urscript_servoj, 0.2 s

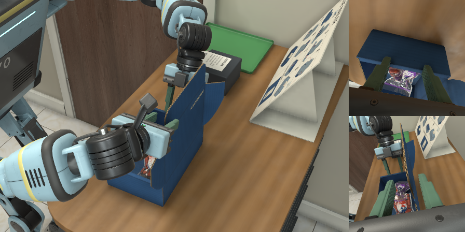R joints 100 28 -54 59 -57 79 -61, 630 -107 275, 0 91 -41, 100 0 0, 40. L joints 101 37 -81 86 -79 72 -44, 554 124 87, 0 -46 -89, 100 0 0, 54. Torso joints 451. Base. Camera 955 -709 923, -33 66 -68, 90 44 0
servoj([1.7411, 0.4886, -0.9346, 1.0310, -0.9971, 1.3755, -1.0727]) # right
rq_move(162) # right
servoj([1.7626, 0.6487, -1.4135, 1.5037, -1.3852, 1.2535, -0.7718]) # left
rq_move(129) # left
set_torso([0.451])
set_base([0.000, 0.000, 0.0000])

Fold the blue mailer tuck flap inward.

servoj([1.7371, 0.4703, -0.9391, 1.0307, -1.0069, 1.3552, -1.0695]) # right
servoj([1.7506, 0.6413, -1.4249, 1.4998, -1.4012, 1.2419, -0.7711]) # left
set_base([0.000, 0.000, -0.0002])
